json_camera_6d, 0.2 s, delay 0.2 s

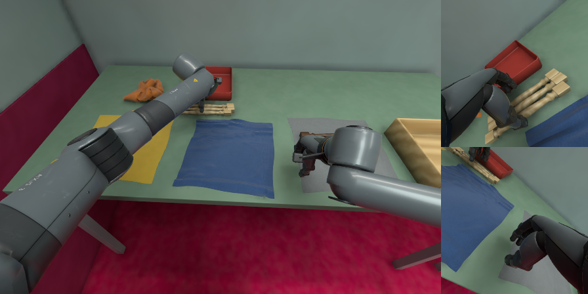R 228 52 580, -1 66 75, 8 -74 66, 32, tips 17 22 124, 26 71 125, 6 71 125, -15 71 121. L -69 -178 807, 2 66 75, -4 75 -65, 70, tips 16 -4 124, 27 -90 125, 6 -90 125, -16 -90 121. Base. Head 0 49. Camera 537, 0 -66 -75
{"right": {"position": [0.228, 0.052, 0.580], "rotation": [-0.997, -0.065, 0.046, 0.079, -0.745, 0.663], "gripper": 0.032, "thumb": [0.017, 0.022, 0.124], "index": [0.026, 0.071, 0.125], "middle": [0.006, 0.071, 0.125], "ring": [-0.015, 0.071, 0.121]}, "left": {"position": [-0.069, -0.178, 0.807], "rotation": [0.999, 0.021, -0.042, -0.043, 0.755, -0.655], "gripper": 0.070, "thumb": [0.016, -0.004, 0.124], "index": [0.027, -0.090, 0.125], "middle": [0.006, -0.090, 0.125], "ring": [-0.016, -0.090, 0.121]}, "base": [0.000, 0.000, 0.000], "head": [0.002, 0.849]}

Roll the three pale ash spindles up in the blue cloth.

{"right": {"position": [0.228, 0.052, 0.580], "rotation": [-0.997, -0.064, 0.046, 0.079, -0.745, 0.662], "gripper": 0.033, "thumb": [0.017, 0.022, 0.124], "index": [0.026, 0.070, 0.125], "middle": [0.006, 0.071, 0.125], "ring": [-0.015, 0.071, 0.121]}, "left": {"position": [-0.069, -0.171, 0.814], "rotation": [0.999, 0.010, -0.032, -0.028, 0.755, -0.655], "gripper": 0.073, "thumb": [0.016, -0.002, 0.124], "index": [0.028, -0.091, 0.125], "middle": [0.006, -0.092, 0.125], "ring": [-0.016, -0.090, 0.121]}, "base": [0.000, 0.000, 0.000], "head": [0.003, 0.848]}
